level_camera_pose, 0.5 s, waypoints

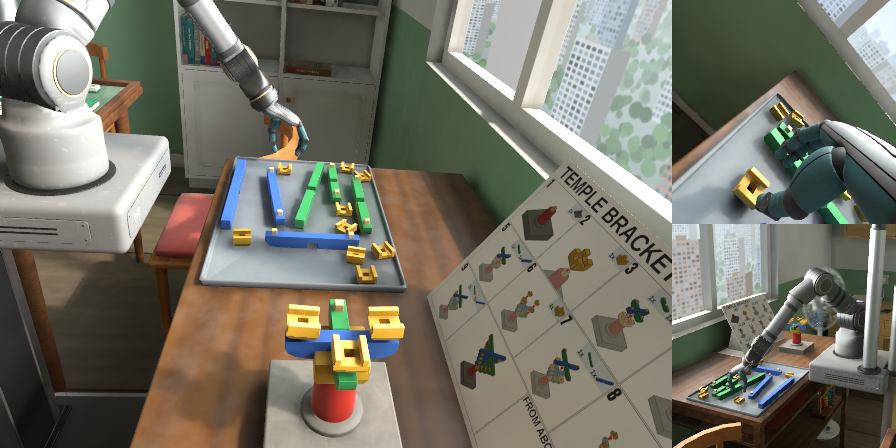R -75 425 1042, 0 100 -1, 100 0 3, 40, tips 12 13 105, 20 66 106, 5 66 106. Base. Camera 493, 5 51 86, 100 -10 0
R481606510500600499600500503040t500500500i500500500m500500500 B500500500

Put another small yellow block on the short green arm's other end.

R481616510500600499600500503030t500506500i500494500m500494500
